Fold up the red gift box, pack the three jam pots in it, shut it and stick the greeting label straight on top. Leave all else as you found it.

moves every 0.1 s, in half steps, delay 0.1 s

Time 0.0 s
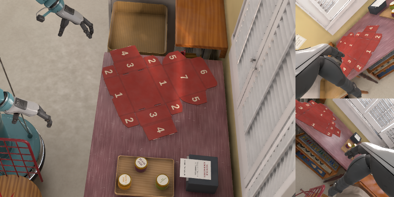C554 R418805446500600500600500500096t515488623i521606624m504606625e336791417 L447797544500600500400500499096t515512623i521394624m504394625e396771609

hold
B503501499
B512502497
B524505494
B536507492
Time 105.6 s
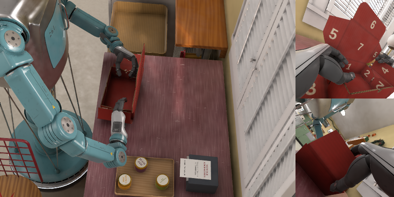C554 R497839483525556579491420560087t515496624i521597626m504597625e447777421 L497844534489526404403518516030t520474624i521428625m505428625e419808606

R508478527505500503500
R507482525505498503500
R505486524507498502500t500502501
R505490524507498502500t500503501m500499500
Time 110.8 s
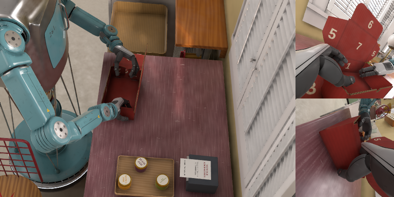C554 R500857489553585499511494599015t516535622i521566625m504565624e442775416 L497843535489527404403516516043t515482624i521423625m504423625e418808607

Rt501521491i500483494 Lt491507499
Rt501523491i499482494m500492497
Lt491507499
Rt501524489i499482493m500491497 Lt491507499
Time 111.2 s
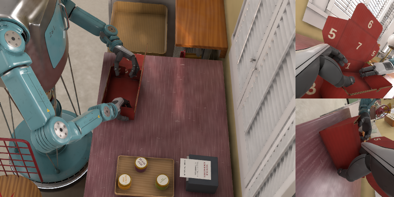C554 R501857489553585499511494599012t516537622i520564625m504563624e442775416 L497843535489527404403516516044t514483624i521423625m504423625e418808607

Rt502525489i500481493m500491497
Rt502526488i500480493m500490496
hold
Rt502528486i500480492m501490496 Lt492506499
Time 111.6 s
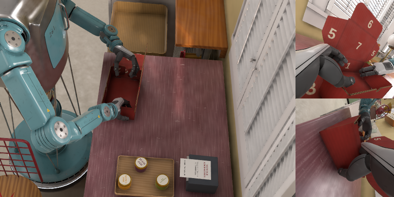C554 R501857489553585499511494599010t516537622i520562625m504562624e443775416 L497843535489527404403516516045t514484624i521423625m504423625e418808607

Rt503530486i500479492m501489496
hold
Rt502530485
hold
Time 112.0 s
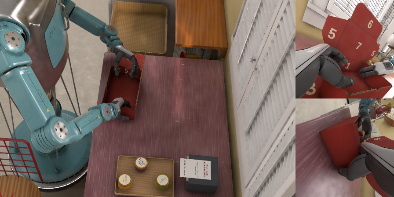C554 R501857489553585499511494599008t516538623i521561625m505561625e442775416 L497844535489527404403516516046t514484624i521423625m504423625e418808607

hold
R499498502 Lt493506500
R499496502
R501494502
R501494502 Lt493504499
Lt493503499
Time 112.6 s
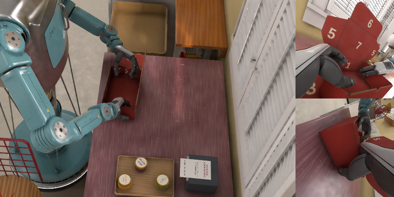C554 R501856489553585499511494599008t516538623i521560625m505560625e443774415 L497844535489527404403516516048t514486625i521423625m504423625e418808607

R499498502
Lt493502499
Lt494502499
hold
Lt494502499
hold
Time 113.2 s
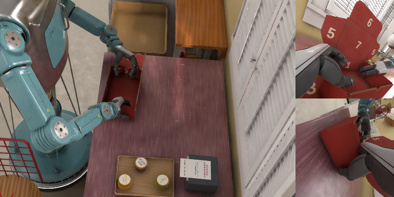C554 R501855489553585499511494599008t516538623i521560625m505560625e443774415 L496844535489527404403516516045t515483624i521423625m504423625e418808607

hold
Rt500516494i499490497m500495498
Rt501500500i500500501m500499500
Rt500499500i500501500m500501500
R500500500t500499500i500502500m500502500
Ri500501499
Rt500501499 Lt493503499
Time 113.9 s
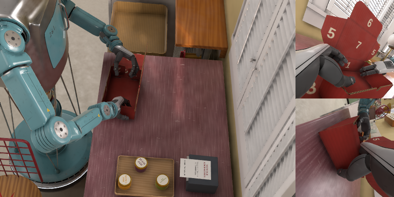C554 R501855489553585499511494599014t516534624i521564626m505563625e443774415 L496844535489527404403516516045t515483624i521423625m504423625e418808607

R498500501499500490500m500499499
R496500501497500470500t500502499i500498499
R496502499494500460500
R494506495493500464500t499501500i500499500 Lt493504499
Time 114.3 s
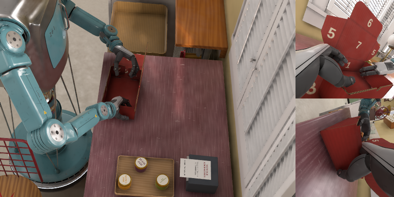C554 R500855489564577498510494599016t516533623i521564625m505563625e432783416 L496844535489527404403516516045t515483624i521423625m504422625e418808607

R497512497495500476500t499505499i499497500m500498500
R496522495497500489500t500511497i499493498m500496499
R496526495t500513497i499492498
Rt500511497i500494498
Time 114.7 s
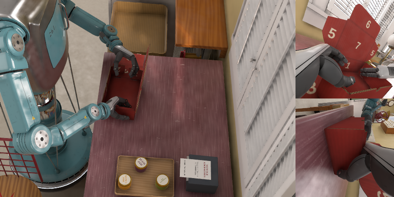C554 R501855489572570496510495599013t515533624i521561624m505561624e427786417 L496844535489527404403516516045t515483624i521423625m505422625e418807607

Rt501507498i500498500
Rt501504499i500501500m500501500
R499522496500496487500t502502500i500502501m500502501 Lm499501499
Rt502501500i500502501
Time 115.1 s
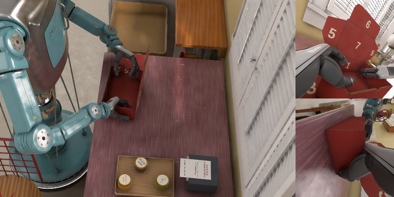C554 R500855489570571495512496599012t514533624i521560624m505560624e428786417 L496844535489527404403516516045t515483624i521423625m505422625e418808607

Rt502501500i500502501m500502501 Lm499501500
Rt501498501i500502501m500502501
Rt501499500i500498500m500498500
R503516495i500495500m500496500 Lt493503500
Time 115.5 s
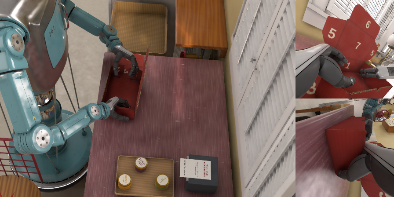C554 R500855489570571495511495599016t515531625i521562626m505562625e428786417 L496844535489527404403516516046t515484624i521423625m504423625e418808607

R503512495t500501500m500495500 Lt494503500
R503510495i500495500m500496500
R503508495i501500500m500495500 Lt494501500
R503508495t501507498i500495498m500498499
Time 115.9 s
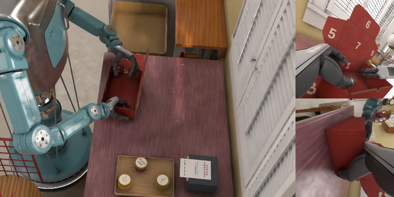C554 R500855489571570496511495599012t515531625i521558626m505557626e427786417 L496844535489527404403516516047t515486625i521423625m504423625e418808607

Rt502521493i499486495m500494497
Rt504533485i498478490m500490494 Lt494500499
Rt504535483i499477489m500489494
Rt504535483m500490495 Lt495499499m501500500
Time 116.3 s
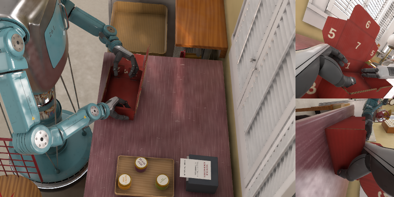C554 R500855489572569495511496599004t516534624i523552624m504554624e426786417 L496844535489527404403517516047t516485625i521423625m504423625e417808607

hold
hold
hold
Rt504532485i501483492m501492496 L496510499497500503500t496498500i500502500m499502500
